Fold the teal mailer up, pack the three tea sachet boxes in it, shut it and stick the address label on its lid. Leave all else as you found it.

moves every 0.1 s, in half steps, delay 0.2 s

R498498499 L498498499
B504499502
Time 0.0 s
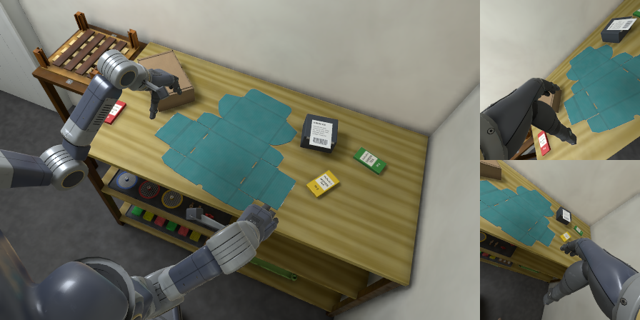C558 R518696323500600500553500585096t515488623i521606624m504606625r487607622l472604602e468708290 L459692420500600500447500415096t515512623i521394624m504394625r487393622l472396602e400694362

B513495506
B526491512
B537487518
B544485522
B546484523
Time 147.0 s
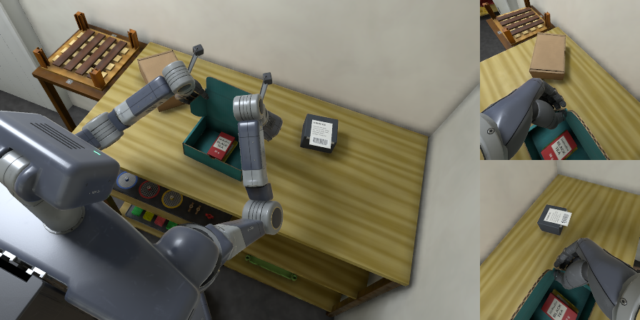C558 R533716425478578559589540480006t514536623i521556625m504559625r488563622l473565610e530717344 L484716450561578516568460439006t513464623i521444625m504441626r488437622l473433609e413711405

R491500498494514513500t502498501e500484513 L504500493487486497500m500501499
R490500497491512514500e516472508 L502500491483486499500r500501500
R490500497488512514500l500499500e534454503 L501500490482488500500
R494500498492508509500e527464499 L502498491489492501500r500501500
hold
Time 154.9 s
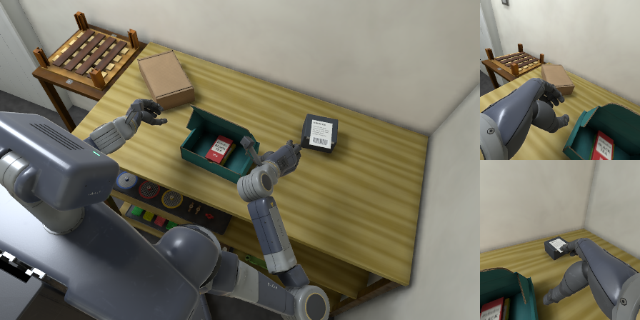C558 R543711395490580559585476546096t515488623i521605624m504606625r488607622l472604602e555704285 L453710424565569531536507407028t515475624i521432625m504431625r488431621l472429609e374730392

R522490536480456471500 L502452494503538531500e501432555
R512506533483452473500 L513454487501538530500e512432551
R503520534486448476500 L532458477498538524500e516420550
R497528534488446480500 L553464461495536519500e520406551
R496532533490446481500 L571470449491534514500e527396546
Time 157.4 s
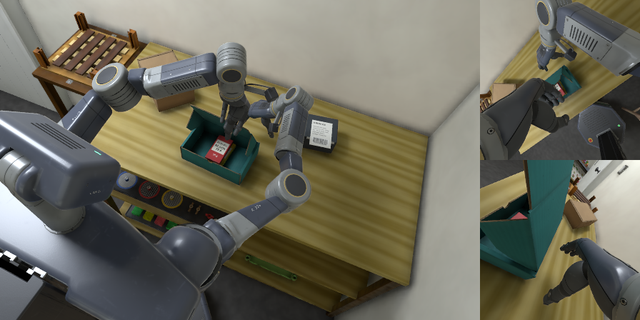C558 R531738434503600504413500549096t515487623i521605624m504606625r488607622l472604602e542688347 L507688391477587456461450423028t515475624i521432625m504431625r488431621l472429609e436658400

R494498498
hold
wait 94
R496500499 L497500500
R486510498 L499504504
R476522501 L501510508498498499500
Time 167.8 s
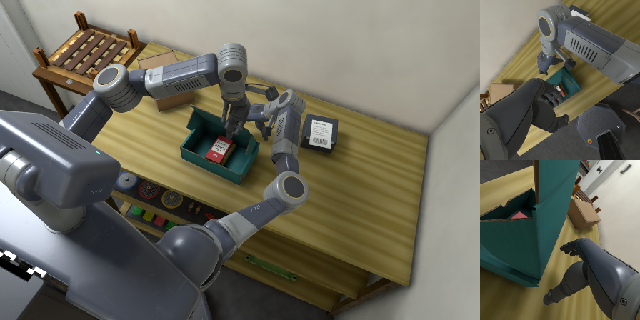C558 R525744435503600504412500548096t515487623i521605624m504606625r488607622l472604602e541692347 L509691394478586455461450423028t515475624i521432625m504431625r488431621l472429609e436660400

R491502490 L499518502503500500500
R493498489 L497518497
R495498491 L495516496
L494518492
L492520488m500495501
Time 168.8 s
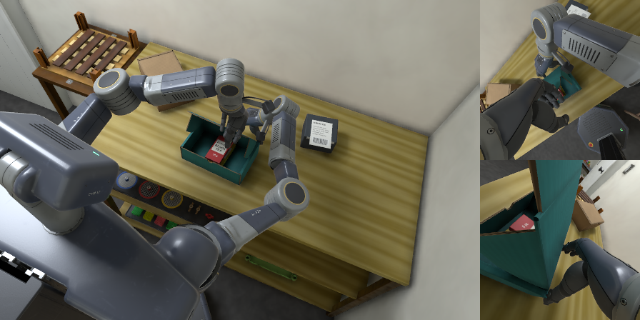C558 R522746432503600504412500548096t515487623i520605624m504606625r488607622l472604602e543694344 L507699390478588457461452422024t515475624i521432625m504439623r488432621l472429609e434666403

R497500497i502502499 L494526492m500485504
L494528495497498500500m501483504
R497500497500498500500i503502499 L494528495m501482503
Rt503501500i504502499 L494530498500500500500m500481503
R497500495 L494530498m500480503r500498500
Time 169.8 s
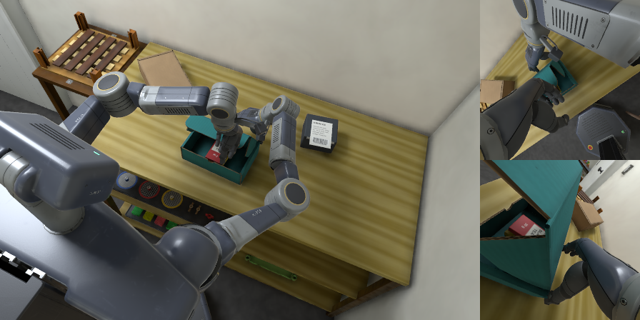C558 R523746433502600505413500548096t515489622i521605624m504606625r488607622l472604602e543694344 L504711385479589459461454421032t515475624i521432625m505424626r487430622l472429609e430672406

R497498497500500497500 L492538488m499499501e493516505
R494494498495502488500t502502501 L494532492501500498500m499502500
R488488498489506478500t502503501 L494526498m500505500
R484484497487508471500t502502501i501502499e493458520 L496520499503500500500m500505499
R481484497484510469500i500503499e487450525 L497516500m500505499
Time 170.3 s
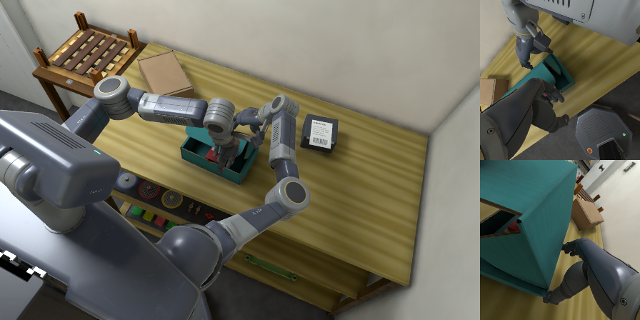C558 R523745433508600502413506550096t516490623i523605624m504606625r488607622l472604602e543691346 L503720382480590460460455420033t515475624i521432625m504422627r487431622l472429609e429677407

R484482497484512469500t502500500 L497516497501500498500m500503499
R483482499486510467500t499498500i500504498 L496516499503500497500m500502499
R484484500486510467500t497496500i499503499 L497516500504500498500m500501500
R484484500486512470500i499502499 L497516500504500498500
R484484497489520475500 L498518499508500496500
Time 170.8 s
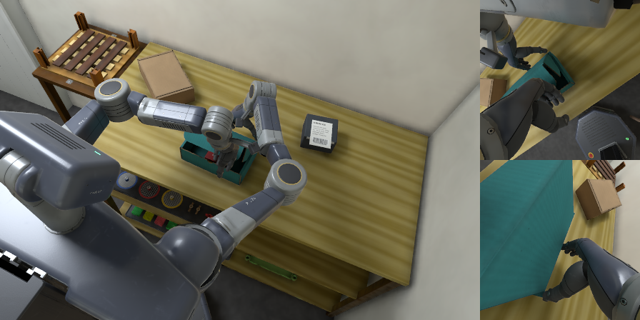C558 R520741432535592486425537555096t517490623i522606624m504606625r488607622l472604602e537680353 L503725382481591463459458419028t515475624i521432625m504432625r487431622l472429609e428679407

R481484495494528485500i500501499 L498518499514500493500
R480486493498532490500 L497520497516500490500
R481486495498534490500 L498520499518498491500
R480486496499534492500e480482515 L498520499518498491500m500497500e499498502
R481488495498534493500e481482510 L498520499519500490500
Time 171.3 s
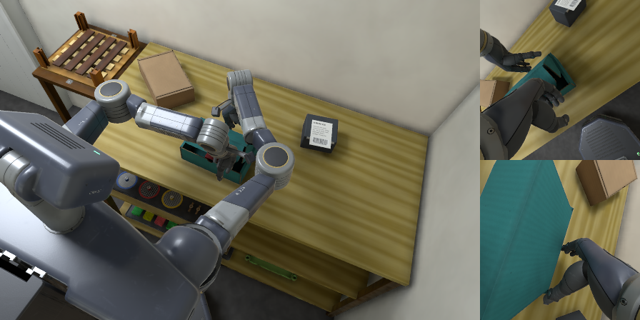C558 R516737431545584469447553566096t515488623i521604625m504606625r488607622l472604602e531674358 L503730383487596474457470415027t515475624i521432625m504433625r487431622l472429609e428680407

R486492491499530494500 L500518503523500488500m500497501
R495498491501524496500i501505498 L501516506527500486500m500497501
R501504490500522497500 L502514507530500486500m500496501
R503506490500522497500i501504498 L504512508533500486500
R505506488500522497500 L502512510533500486500e515492492
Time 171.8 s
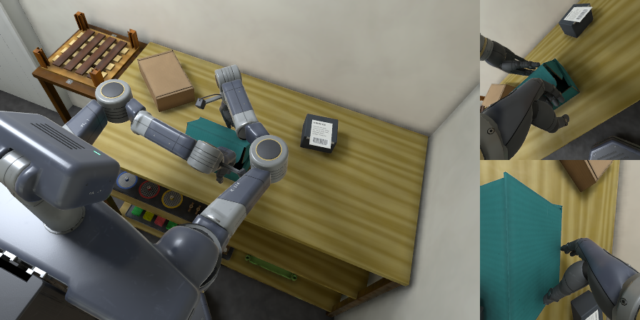C558 R513735429539581457471555578096t515488623i521606624m504606625r488607622l472604602e529672360 L504735384498600496456495410027t515475624i521432625m504432625r487431622l472429609e429680407

R503506487501520498500 L504512511533500483500
R502506488501514498500t504499500e504500498 L505508512533500483500
R502506491500510500500t506499500e503496497 L507508516531500484500m499495501
R501508493500510500500t507499500 L507508516531500484500
R501510493502508501500t508498500 L506508515533500483500
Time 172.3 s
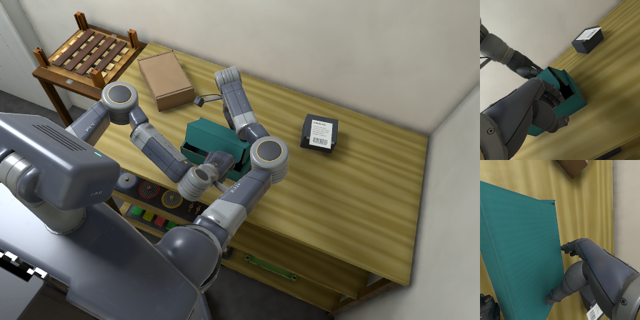C558 R514736427533580451486556582096t511489623i521606624m504606625r488607622l472604602e530671359 L506738389513596526457529414027t515475624i521432625m504433625r487431622l472429609e433679404

R499508494502506501500t509498500i500503498 L503502513531508484500
R498506493502506501500i500503498 L498496512528514485500
Rt509499500i500501499 L497494510527516483500m500494502
R497504495503504500500t509499500i500501500 L497494510526516485500
Rt510499500i500501500 L498496509516510490500m500493502e499492502
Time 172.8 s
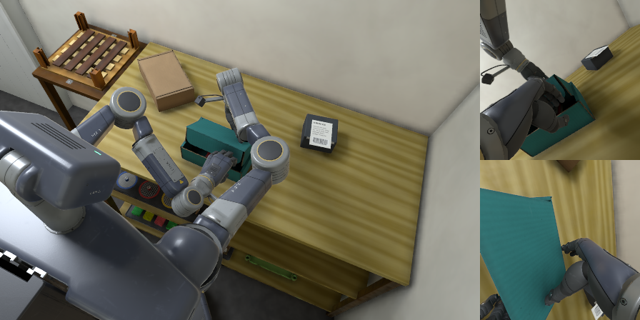C558 R514737426529581449491556582096t512488623i521606624m504606625r488607622l472604602e530672359 L508738393530581550459558430027t515475624i521432625m504433625r487431622l472429609e436681402

R497504495 Le500494500
Rt511500501 L500496503
Lm500492501
R495506493t511501500 L500498503502500501500
R495508491512502502500t511501500 L499506502508500496500
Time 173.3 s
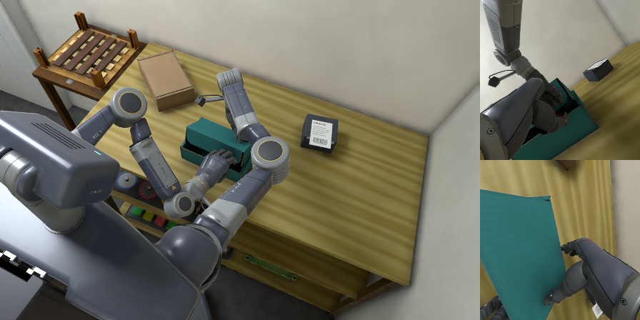C558 R515737426529581448492556583096t513487623i521605624m504606625r488607622l472604602e530672359 L508738393538574555458567439027t515475624i521432625m504433625r487431622l472429609e436680402

R493510489522504502500t512501500 L496516499512498492500m501492502
R493512486526506503500t514502501 L495522493511498493500m500492502
R490514487526506503500t513502501 L492520488
R490514487526504503500t513502501 L489512485m500492502
R489514488527502505500t510502500 L484504484
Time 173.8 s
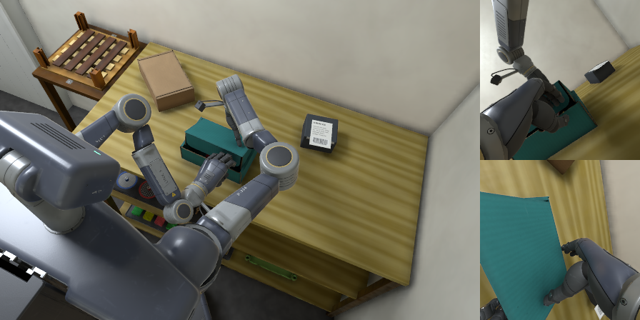C558 R514739425526587459494544590096t515487623i521605624m504606625r488607622l472604602e538672352 L507742392541568560461573444028t515475624i521432625m505432625r487431622l472429609e439686399

R489514491526500503500e530504467 L482494485e505494497
R491514492523500504500t506503500e524504471 L480486483m499496501e503488500
R494510495520500504500 L478478489m499500500
R494510495519498503500t502504501 L476474498m500505499
R494510495517498501500t501505502 L477474502m500506498
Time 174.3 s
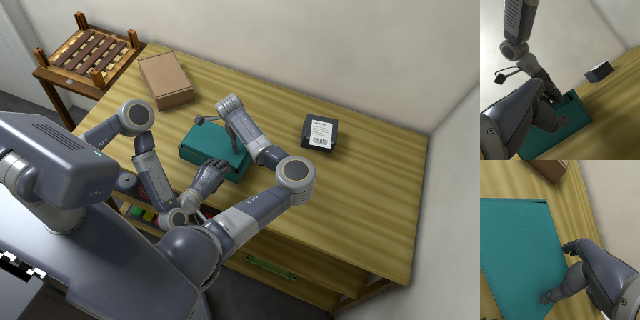C558 R513742424523595478493524597096t521486622i521606624m504606625r488607622l472604602e546673344 L503741387541568560461573444031t515475624i521432625m504425627r487431622l472429609e439685399

R494508498514498502500t499506502 L480476502
R494508498514496502500t498506501 L483480502m500503499
R495508496514496502500t499506501 L486486501m500501500
Rt500506501 L493492499
R498508499t501507502i501500500
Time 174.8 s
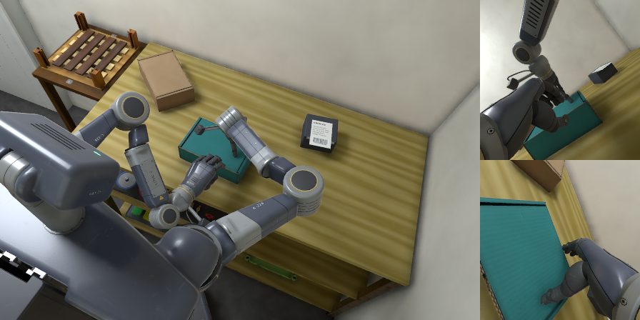C558 R512744424522597492491510599096t519487622i520606624m504606625r488607622l472604602e549675339 L498735388541568560461573444028t515475624i521432625m504431625r487431622l472429609e436682402

Rt501505501
L499500502
Rt501504500
Ri502500500
hold
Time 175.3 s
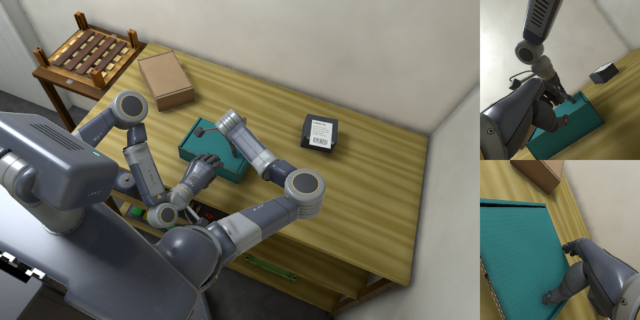C558 R512744424522597493491509599096t518487622i520606624m504606625r488607622l472604602e549675339 L497734388541568561461573444028t515475624i521432625m504431625r487431622l472429609e436682402

Rt501505501 L500500500
hold
hold
Rt500505501i501500500
hold
hold
Rt499505501
hold
hold
hold
Rt498506501
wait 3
Rt498505501
hold
Rt497506501
hold
hold
Rt497506501
hold
Rt496506501
hold
hold
Ri502499500
hold
Rt496506501
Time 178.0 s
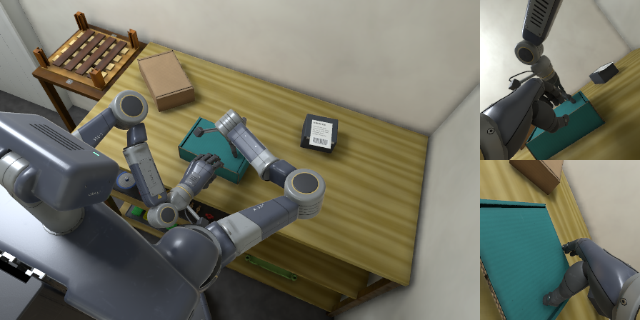C558 R512744424522597493492509599096t515487622i521605624m504606625r488607622l472604602e549675339 L497734388541568561461573444028t515475624i521432625m504431625r487431622l472429609e436682402

hold
hold
R500508497503498500500i502501499
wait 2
Ri502502499
hold
R500508497503496500500t498505501i502503499
Ri502503498
hold
Ri502503498
Rt499505501
hold
Ri501504498
Ri501504498
Ri501504498
Ri501504498
Rt500504501i501504498
Ri501504498
Ri501504498
hold
Rt500505501
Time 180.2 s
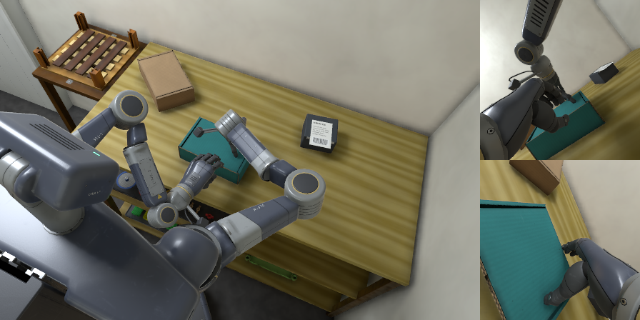C558 R512743424521597493492509599096t514488622i521607624m504606625r488607622l472604602e549675339 L497734388541568561461573444028t515475624i521432625m504431625r487431622l472429609e436682402

hold
Rt501505501i501505498
hold
Ri501504498
Ri500498501
Ri499496502
Rt502504501
Ri499497501
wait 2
Ri500498501
Rt502504501
Rt503504501
Le480530512
Le461560519
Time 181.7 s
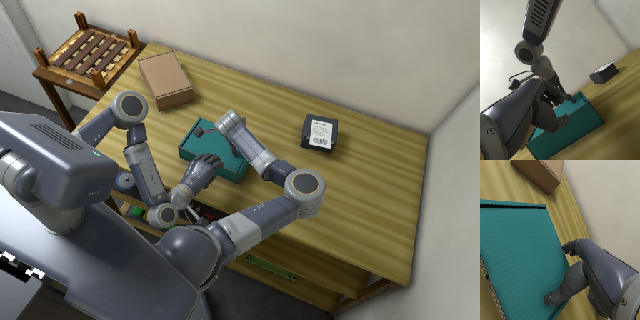C558 R512744424522597493491509599096t514488622i521606624m504606625r488607622l472604602e549675339 L497734388541568561461573444028t515475624i521432625m504431625r487431622l472429609e436682402

Ri500498501 Le455570517
Le455570510
Le455572504
Le454572499
Le455570491
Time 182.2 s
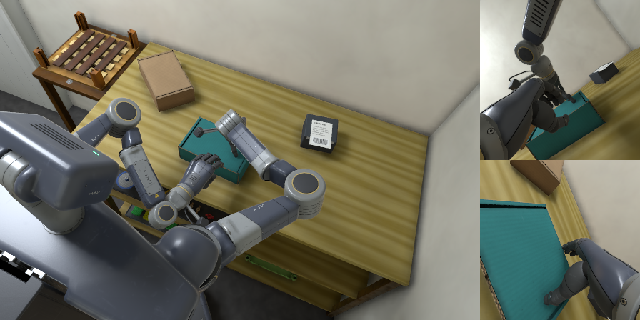C558 R512744424522597493491509599096t515488622i521606624m504606625r488607622l472604602e549675339 L497734388541569560461573443028t515475624i521432625m504431625r487431622l472429609e425700405

Le455570486
Le455570479
Le455570473
Le456568466
Le456566459
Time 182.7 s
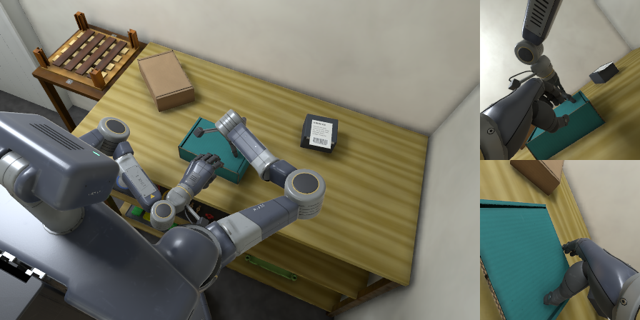C558 R512744424522597493491509599096t515488622i521606624m504606625r488607622l472604602e549675339 L497734388541568560461573443028t515475624i521432625m504431625r487431622l472429609e414719400

Rt503504501 Le459564453
Le461562447
Le463558441
Ri501499500 Le467552436
Le471548432
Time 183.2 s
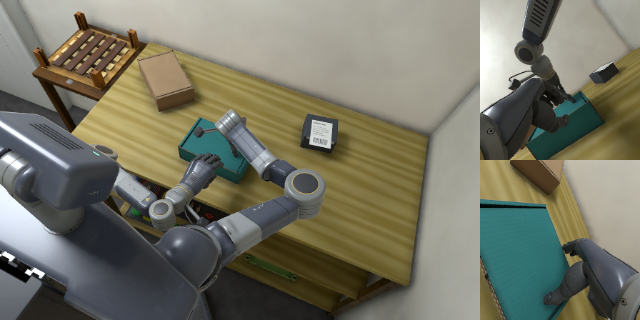C558 R512744424522597493491509599096t515488622i521606624m504606625r488607622l472604602e549675339 L497734388541568561461573443028t515475624i521432625m504431625r487431622l472429609e403737385

Le474544429
Le476536428
Le481530429
Le484524432
Rt503506502i500498501m500499500r500499500 Lm500501500r500501500l500501500e487518440
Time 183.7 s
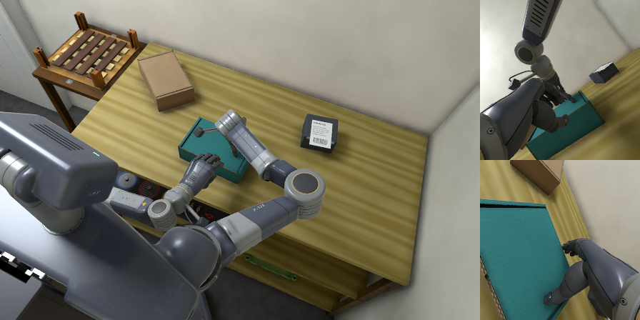C558 R512744424522597493491509599096t515488622i521605624m504606625r488607622l472604602e549675339 L497734388541569560461573443028t515475624i521432625m504431625r487431622l472429609e397748366

R503504500t501518503i500495502m500491500r500491500l500493504 L492494504t500496500i500504500m500505500r500506500l500505500
R504494501t500520503m500488500r500488500l500491505 L475488511l500505500e473510454
R506480502i500496501m500488500r500489500l500491504 L454480524i500504500m500505500r500506500l500506500e455512426
R507468504t500515501i500499500m500488500r500489500l501490504 L435474534t500497500i500504500m500505500r500506500l500506500e448508397
R516452493t500509500m500488500r500488500l500492502 L421468548t500497500i500504500m500505500r500506500l500506500e456500378
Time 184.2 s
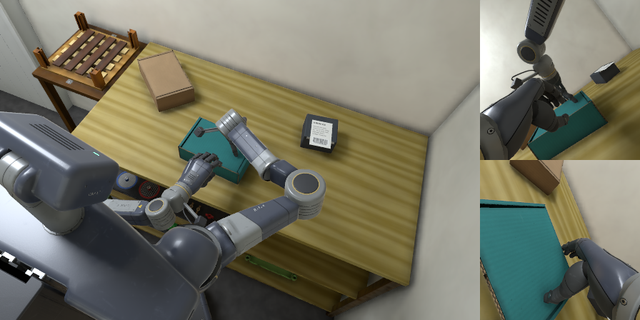C558 R513742424521597493491509599086t515498624i521602625m504597625r488597622l472597606e550674339 L494733390541569560461573443021t515471624i521435625m504436625r487436622l472434609e390751350

R533440476t500508500m499488500r500489500l500486502e519466461 L411466564t500497500i500504500m500505500r500506500l500506500e471490382
R553434458t500509500m499488500r500488500l500487500e528462438 L405464577498502499500t500496500i500504500m500505500r500506500l500506500e491488414
R569432448503500503500t500509500m500488500r500488500l500488500e534470419 L410470576497504500500t500496500i500504500m500505500r500506500l500506500e501494462
R576442449505500507500t500508499m500489500r500488500l500496500e534486409 L423476574493506505500t500496500i500505500m500505500r500505500l500505500e514504512
R577460460509500510500t500508500m500495500r500495500l500495500e528506414 L441484565487512513500t499496500i500505500m500505500
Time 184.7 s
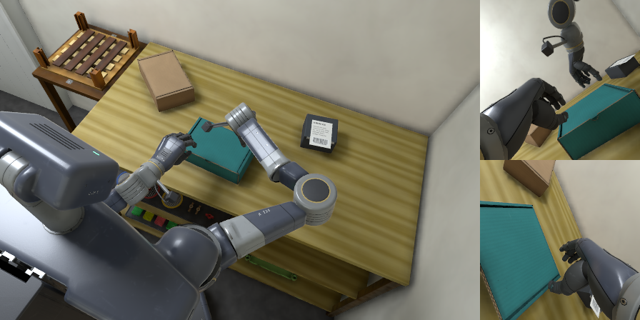C558 R522728418521598495491507599060t515515625i521602625m504578625r488579622l473578609e556666325 L471725406541569559461572443010t516467624i521441625m504443626r487445622l472443609e384750326

R575476469513500513500t500502500m500497500r500496500e523524415 L454492555483518514500t499496500i500505500m500504500
R582480467513500516500t500502500e518536416 L456496557479522519500t500496500i500505500
R600478458514500517500i500496501m500498500r500508500l500509500 L448496569474526525500t500496500
R613476448514500514500t501508498i499493501m500497499l500509500 L447496573470532530500t500496500
R615478443512500510500t500501500i500493500m500499500r500498500l500498500e500538425 L455500564470534533500t500498499i500502499m500501499
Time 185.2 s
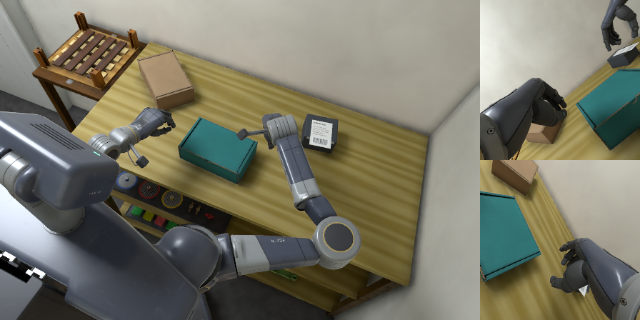C558 R544719408510599506491495599048t515523625i521602625m504570625r488570622l473573609e561673300 L456722424538583542443556440000t515461624i521448626m504449626r487449622l472447609e389752352

R608480442513500506500i500490499m500501500r500494500l500496500e494534435 L478508536471532535500t501493497i499505498m500502499
R603482445519500503500i500491500l500496500e491544445 L515522492474532538500t502487495i499508497m500504498
R594486471524502502500i500489500m500501500r500498500l500497500e492552475 L539530462479530535500t501493498i499505498m500502499
R583492522532502503500i500488500e496558520 L540530458485522527500t501497500i500503499m501500500
R568498565539500504500i500489500e496566554 L529520472490514518500m501500500
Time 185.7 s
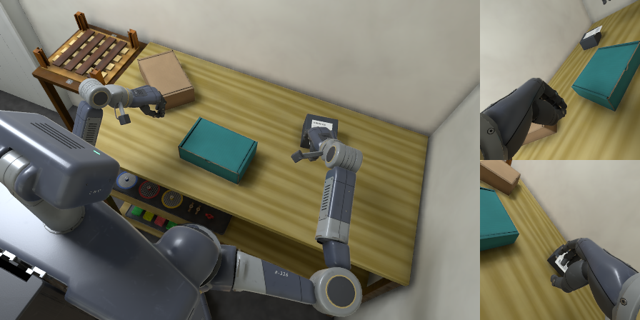C558 R575713394502598521492479597039t515524624i521588626m504570625r488571622l473575609e560685284 L451726432515598509414518452000t515458623i521449625m504451625r487449622l472447609e389740382

R556504583546500504500i500488500e491574568 L512510489t501497499
R547506584550500505500t500504499i500499500m500499500e483576574
R542506581553500505500t501511497i500498499m500497499
R524512565549500504500t500501500i500498500m500499500 Li499503499
R497518532539502504500t500503500i500493500m500499500
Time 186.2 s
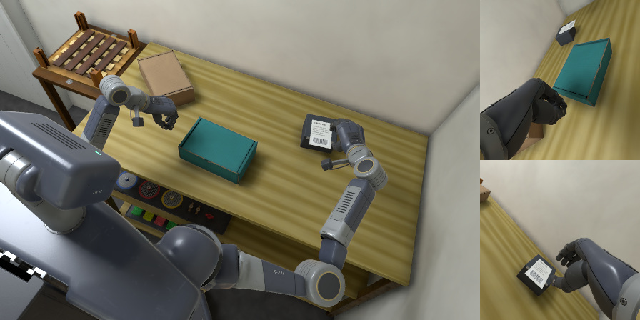C558 R592713414497581559495441581031t515526624i521575626m504569625r488570622l473572609e556705302 L456730427505600502409505459000t515459624i522449626m505450625r487449622l472447609e391738385

R466516487533502501500t500506499i500492499m500498500
R434512442526500500500t500495501i500498500m500501500 Lt500497499i500503499
R415510411523500501500e431592411
R406510404523500501500e413588414
R411508416520500501500e406576438
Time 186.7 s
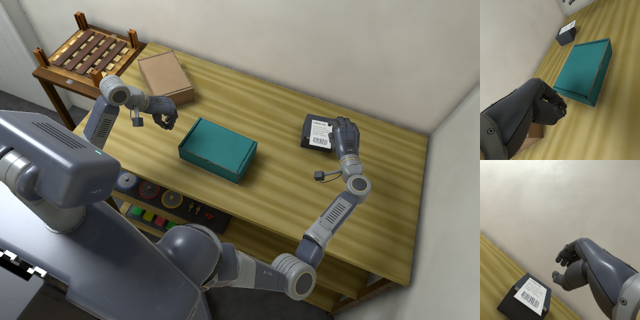C558 R585717413495558581497418558023t515530624i521568625m504568625r488570622l473572609e542727295 L456730427505600502409505459000t515459624i521449626m505450625r487449622l472447609e391739385

R430506437514498502500t500499500e420554462 Lt501497499
R455506460508496499500
R478502482
R491500495500498500500
hold
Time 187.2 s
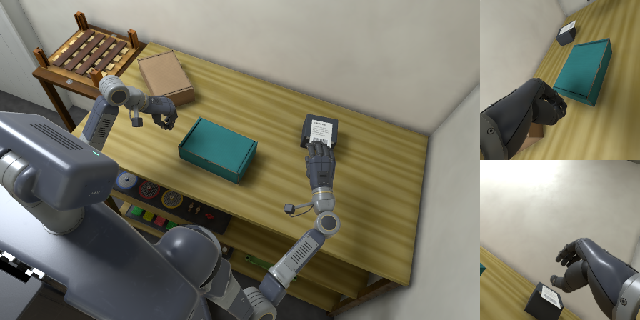C558 R568718396496545589497411545030t515524625i521569625m504569625r488570622l473572609e524741285 L455730427505600502409505459000t515459624i521449626m505450625r487449622l472447609e391738385

hold
hold
hold
B506494500
B517484500
Lm499500500 B526474499
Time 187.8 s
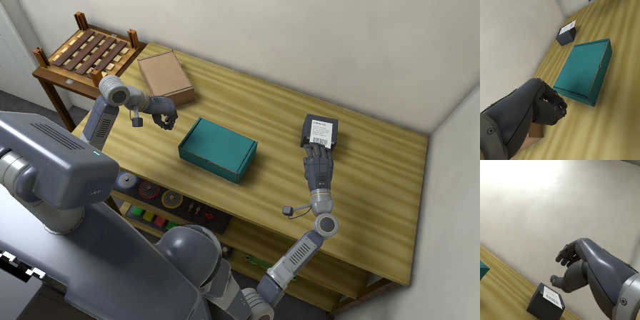C558 R567718396495545589497411545030t515524625i521569625m504569625r488570622l473572609e525741285 L456730427505600502409505459000t515459624i521449626m505450625r487449622l472447609e393738385

L510504503500500503500 B528471499
B524476499
L497496495 B513488500
hold
hold
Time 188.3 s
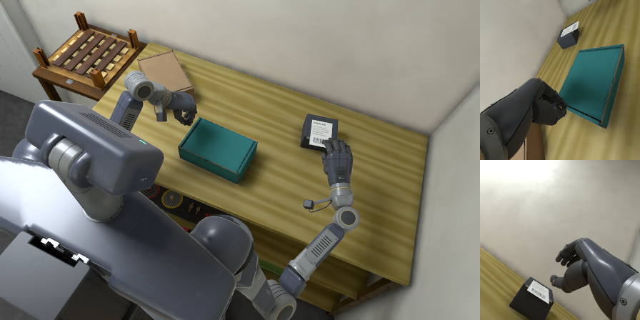C558 R587720402495546589498411546030t515524625i521569625m504569625r488570622l473572609e541741291 L475730433504600502409504459000t515459624i521449626m504450625r487449622l472447609e409738391

hold
hold
hold
hold
hold
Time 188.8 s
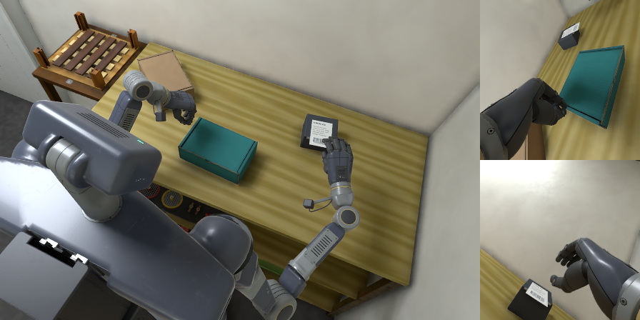C558 R584718402495545589497411545030t515524625i521569625m504569625r488570622l473572609e540741291 L472730433505600502409505459000t515459624i521449626m504450625r487449622l472447609e408738391

hold
hold
R497500497
R495500496
R494500495
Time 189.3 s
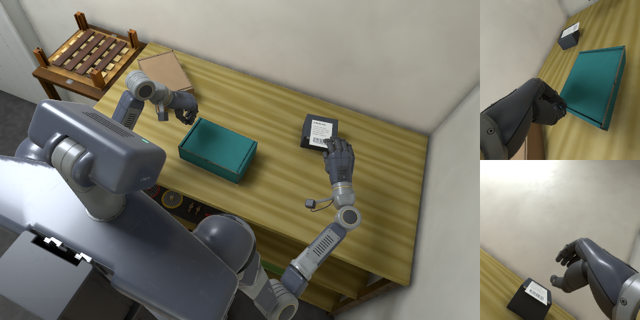C558 R584718402495545589497411545030t515524625i521569625m504569625r488570622l473572609e540741291 L472730433505600502409505459000t515459624i521449626m504450625r487449622l472447609e408738391

R494500495500502500500
hold
R496498499
hold
hold
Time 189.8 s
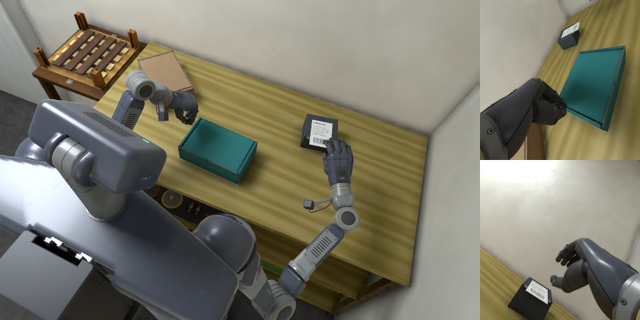C558 R583718401496545589498411545030t515524625i521569625m504569625r488570622l473572609e539741291 L472730433504600502409505459000t515459624i521449626m504450625r487449622l472447609e408738391

R499516504
R503536513
R506556521500498500500
R510570526
R507572529e505502525
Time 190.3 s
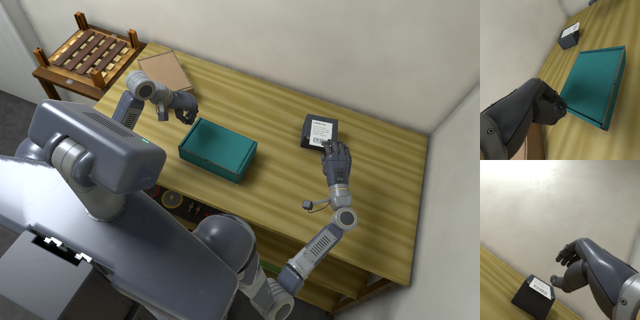C558 R584726404495545589498411545030t515524625i521569625m504569625r488570622l473572609e538742294 L472730433504600502409505459000t515459624i521449626m504450625r487449622l472447609e408738391

R507566529e509498523
R507550532
R506532534
R504518532
R505508528
